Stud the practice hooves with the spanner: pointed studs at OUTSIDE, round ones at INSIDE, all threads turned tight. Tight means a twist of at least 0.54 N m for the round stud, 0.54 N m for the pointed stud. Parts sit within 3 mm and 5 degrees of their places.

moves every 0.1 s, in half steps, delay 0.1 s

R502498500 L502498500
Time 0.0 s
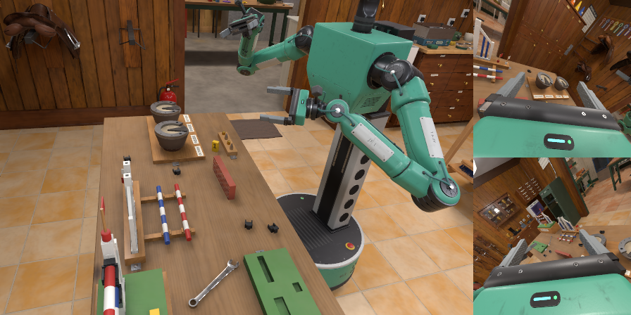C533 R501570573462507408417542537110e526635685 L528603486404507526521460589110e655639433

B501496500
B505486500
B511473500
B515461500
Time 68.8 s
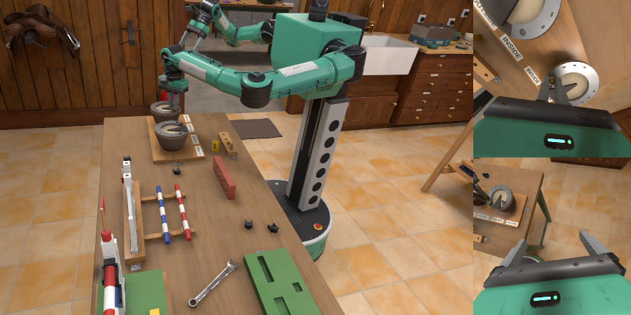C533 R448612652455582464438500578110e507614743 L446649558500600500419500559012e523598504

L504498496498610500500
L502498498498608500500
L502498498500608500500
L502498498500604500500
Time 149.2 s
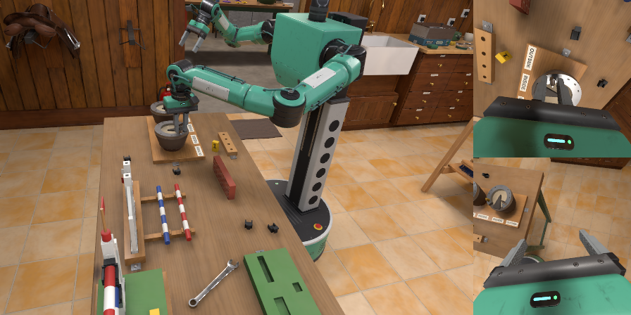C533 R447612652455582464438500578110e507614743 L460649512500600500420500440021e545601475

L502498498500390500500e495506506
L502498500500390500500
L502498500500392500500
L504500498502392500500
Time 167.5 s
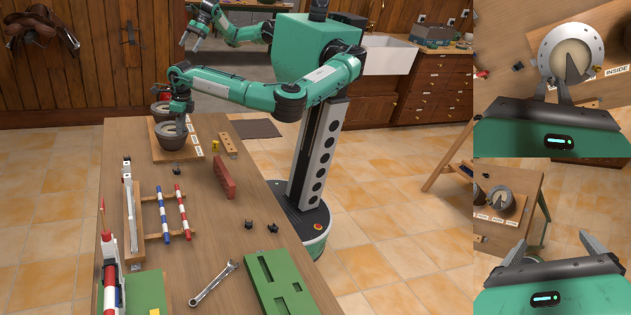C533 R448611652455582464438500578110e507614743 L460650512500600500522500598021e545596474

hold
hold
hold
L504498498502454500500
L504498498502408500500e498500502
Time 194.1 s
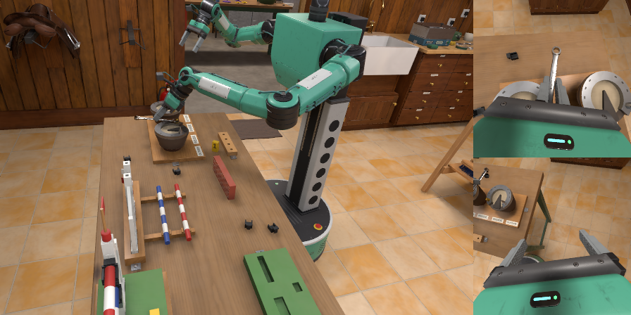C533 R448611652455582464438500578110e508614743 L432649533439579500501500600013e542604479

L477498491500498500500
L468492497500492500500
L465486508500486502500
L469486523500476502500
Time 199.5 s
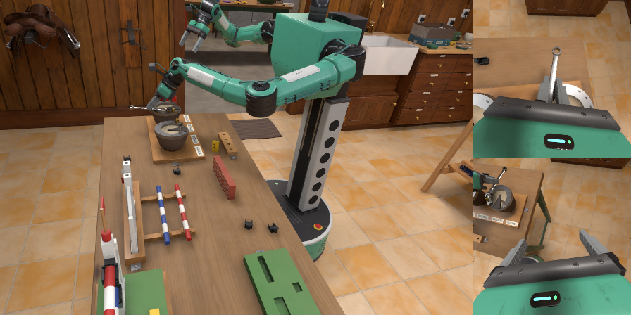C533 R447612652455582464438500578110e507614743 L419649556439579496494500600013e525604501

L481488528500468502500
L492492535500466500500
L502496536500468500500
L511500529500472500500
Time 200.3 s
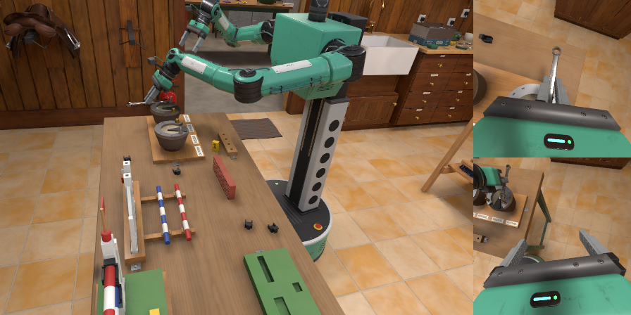C533 R448612652455582464438500578110e507614743 L418648567445579474458500591013e518602518

hold
hold
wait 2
L504498500
L506500501500498502500
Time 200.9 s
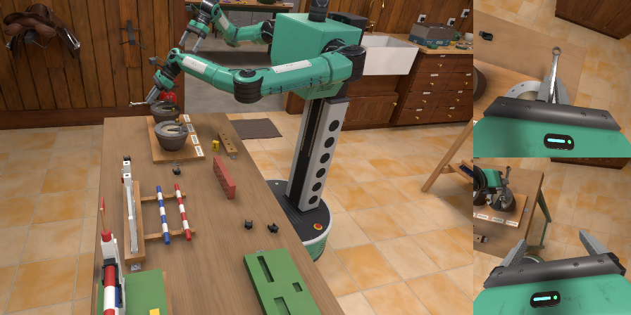C533 R447612652455582464438500578110e507614743 L418648567445579475458500591013e518602518

L508502503
L508502503
L508500501
L508498503
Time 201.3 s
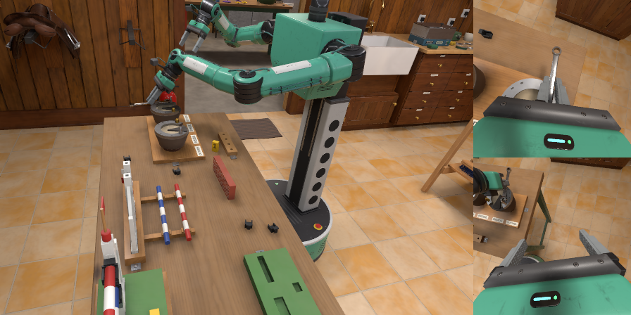C533 R447612652455582464438500578110e507614743 L419649568444579474458500591013e518603518

L509496505
L509496505
L508498505500498500500
L509498505
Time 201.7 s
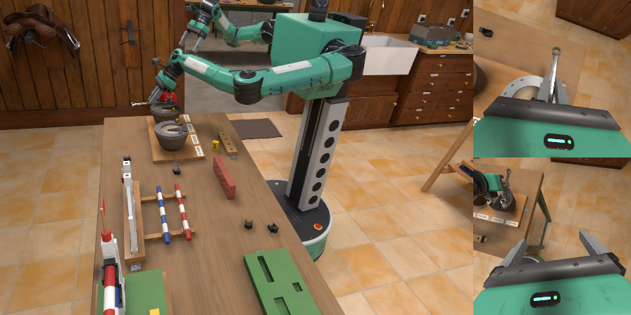C533 R448612652455582464438500578110e507614743 L421649569445579473457500590013e518603518

L509496507
L509496505
L509496505500500500500
hold
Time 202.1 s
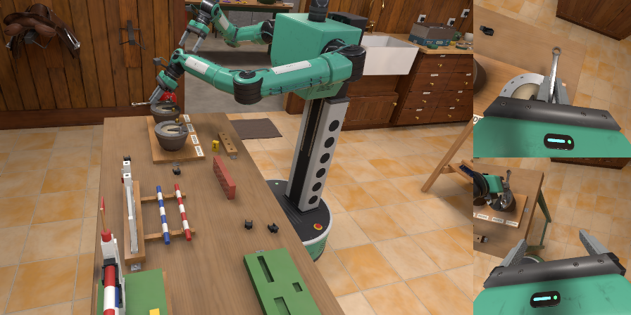C533 R447612652455582464438500578110e507614743 L422649570445579473457500590013e518603518

hold
L501498510500512500500
L496498518500522500500
L494496521502526500500
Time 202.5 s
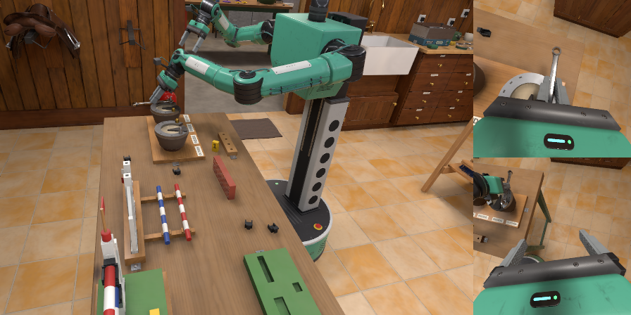C533 R448611652455582464438500578110e507614743 L421649571443579477464501593013e518603518

L495496526502528500500
L495496528500528500500
L497498530500528502500
L498496532502530502500
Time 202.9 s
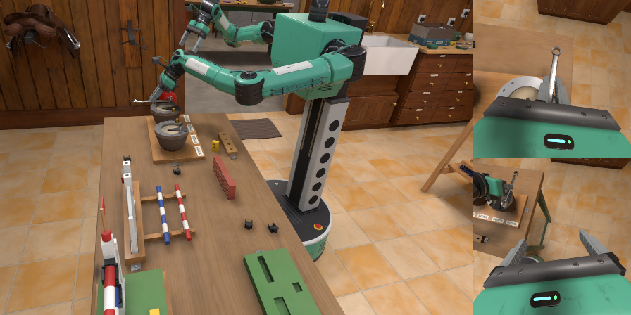C533 R448611652455582464438500578110e507614743 L420649575440579488483502599013e519603516

L500496532504528500500
L503496530504524500500
L503496528504518502500
L504496523504512502500
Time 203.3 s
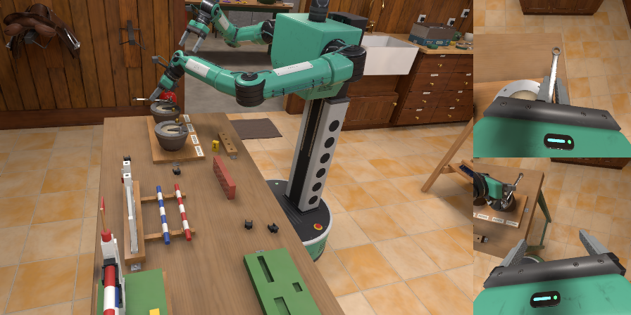C533 R447611651455582464438500578110e507614743 L420649579439579498499502600013e519603514

hold
hold
hold
L504496504504498500500
L502496496504492500500
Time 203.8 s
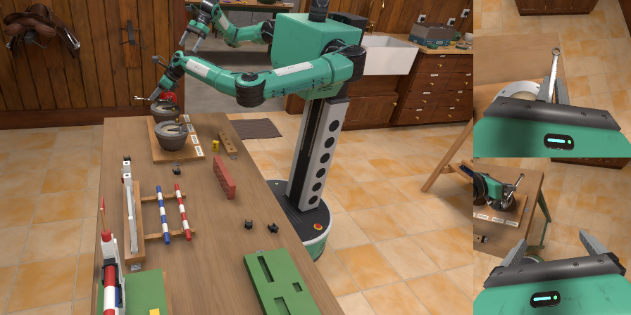C533 R447612652455582464438500578110e507614743 L420649579439579499500502600013e519604514

L499496494
L495496493
L485496492
L477496489
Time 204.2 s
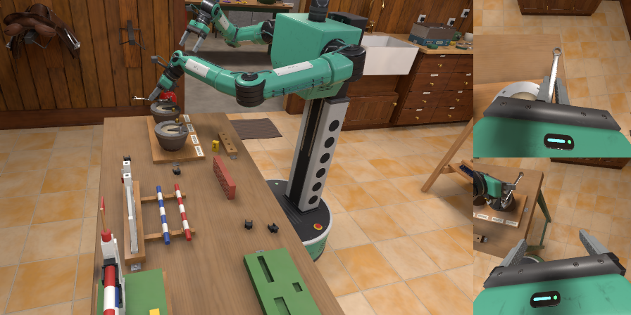C533 R448612652455582464438500578110e507614744 L417649578439579498497500600013e519604515

L478484478
L484472460
L506462426
L529462399
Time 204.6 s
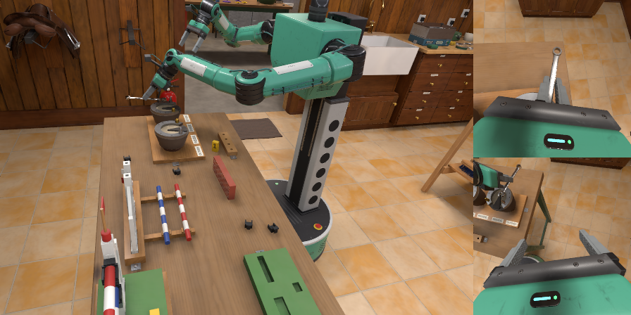C533 R447612652455582464438500578110e507614743 L414644569439579498497500600013e521601510

L545470382500496500500
L551482381500490500500
L553488381500488500500e556492416
L553492383500486500500e559494422
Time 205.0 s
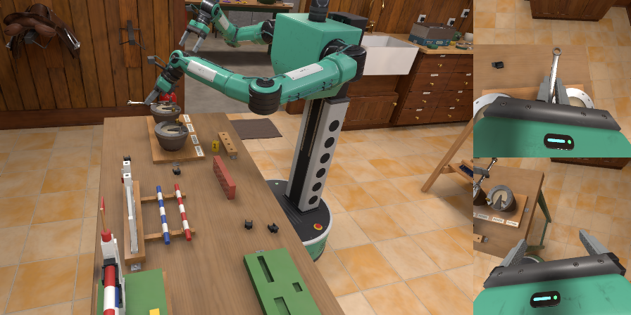C533 R448611652455582464438500578110e507614743 L424640542439579495491500600013e533599489

L554494379500484500500e560494428
L554496379500484500500
L554496379500484500500
L553498381500482500500
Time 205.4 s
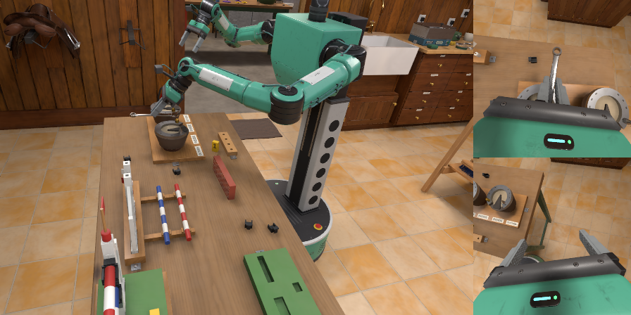C533 R448612652455582464438500578110e507614743 L436639515440579487479500598013e548598472

L553498381500482500500
L553496381498482500500
L553498381498480500500
L553498381500480500500
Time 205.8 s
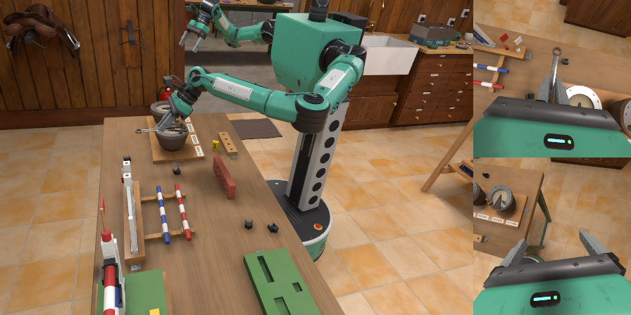C533 R448611652455582464438500578110e507614743 L447639489442578478465501594013e564598462

L553498381500480500500
L554500379500480500500
L554500379500480500500
L553500381500480500500e555492480
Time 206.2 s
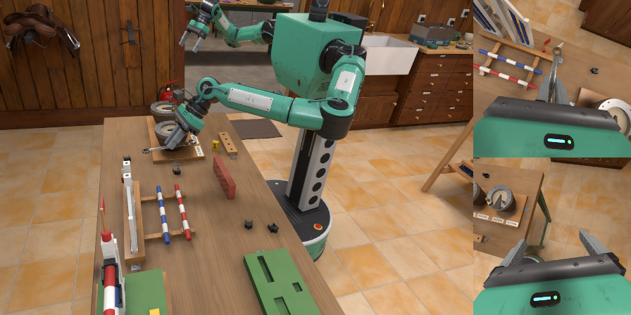C533 R448612652455582464438500578110e507614743 L459640462446579470451500587013e579598455

L555500381500482500500e554488482
L555502383500482500500
L553506383500482500500
L553510383500482500500
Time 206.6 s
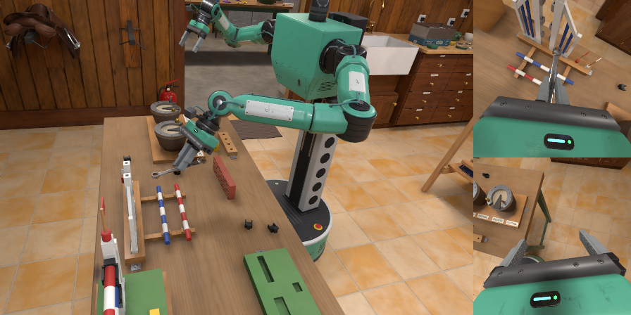C533 R448611652455582464438500578110e507614743 L470641435451579463439500580013e590596452

L553512383500482500500
L555516385498482500500
L555522385498484500500
L553528387500486500500
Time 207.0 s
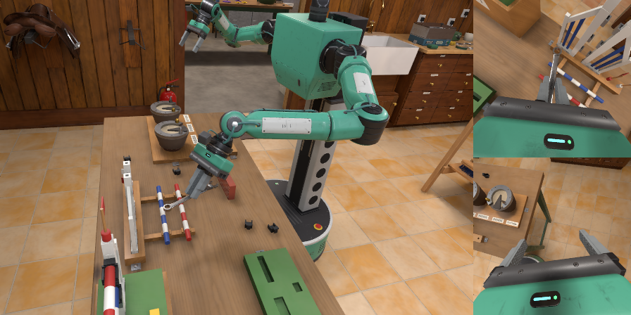C533 R448611652455582464438500578110e507614743 L482645409457579456429501571013e597597451

L551536389500486500500e502506500
L548544393500486500500e496508504
L545558402
L540572416
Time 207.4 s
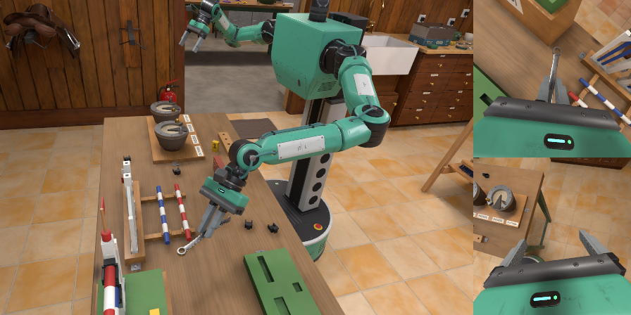C533 R448611652455582464438500578110e507614743 L492656385461579453424500564013e597599451

L529574439
L516566466
L508552485
L504538496
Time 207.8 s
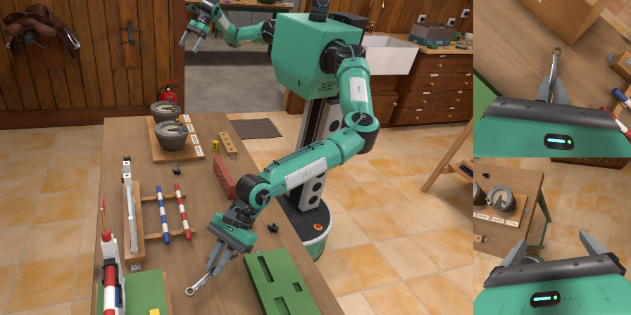C533 R448611651455582464438500578110e507614743 L496671375461579453424500564013e593606453

L504524500
L502514502
hold
hold
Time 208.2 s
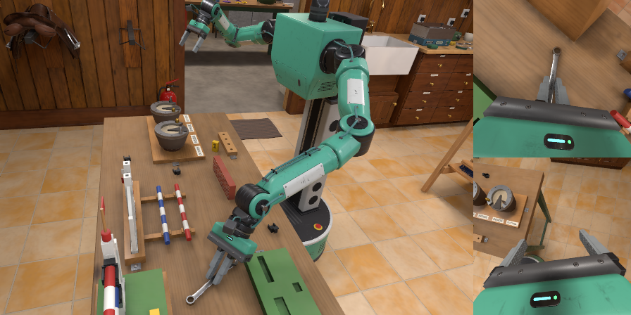C533 R448611652455582464438500578110e507614743 L497675375460579453423500564013e592608454

hold
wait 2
L500496504
hold
hold
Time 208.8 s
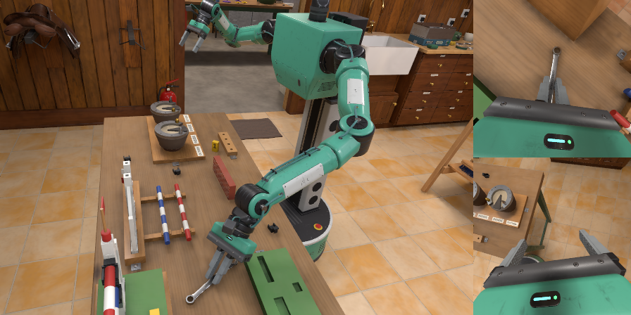C533 R448611652455582464438500578110e507614743 L496675375461579453424500564013e592608454

L502498502
hold
L502498502500500500520
hold
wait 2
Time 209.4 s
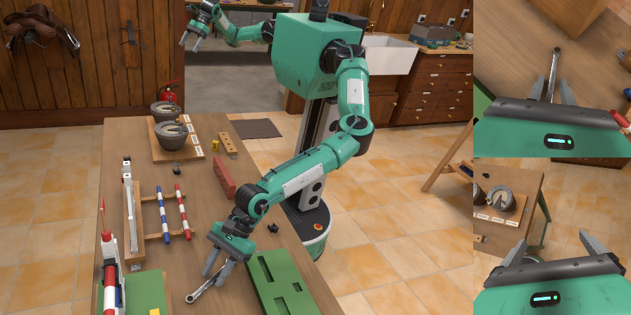C533 R448611652455582464438500578110e507614743 L496675375461579453424500564033e592608454

L502494502
L504474504
L505450507
L512422517
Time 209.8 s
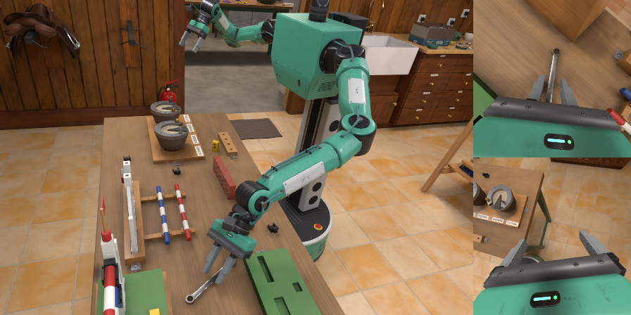C533 R448611652455582464438500578110e507614743 L497670376461579453424500564033e594606453

L523402533e558452484
L533398548
L540406559
L545418567500500500500
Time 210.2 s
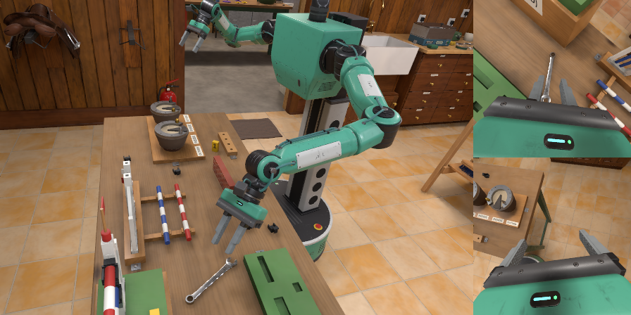C533 R448611652455582464438500578110e507614743 L503649385461579453423500564033e609596449

L548426574
L552432578
L553438580500500500500
L545454567
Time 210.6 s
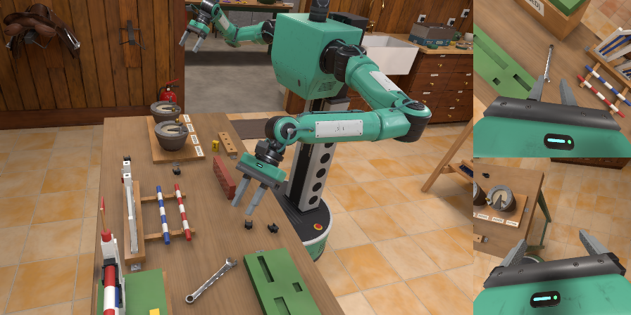C533 R448611652455582464438500578110e507614743 L514634402461579452423501564033e627590450

L531468548
L515484526
hold
hold
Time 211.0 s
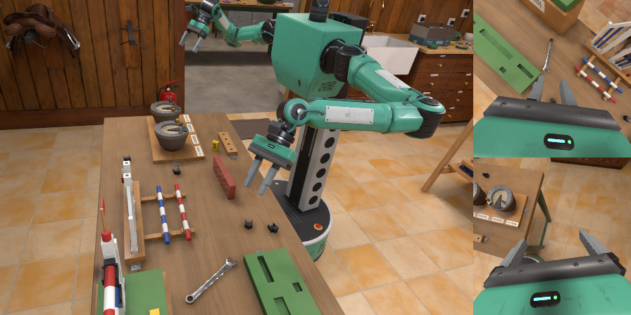C533 R448611652455582464438500578110e507614743 L518630409461579452423501564033e632589451

hold
hold
hold
hold
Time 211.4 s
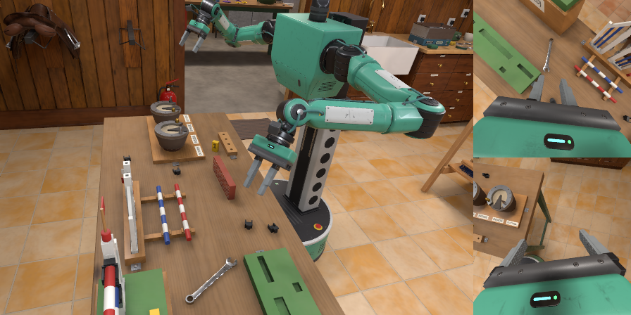C533 R448611652455582464438500578110e507614743 L518630409461579453423500564033e632589451

hold
hold
hold
hold
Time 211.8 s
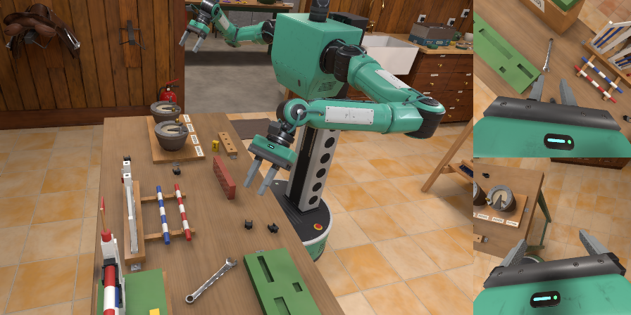C533 R448611652455582464438500578110e507614743 L518630409461579453423500564033e632589451

done
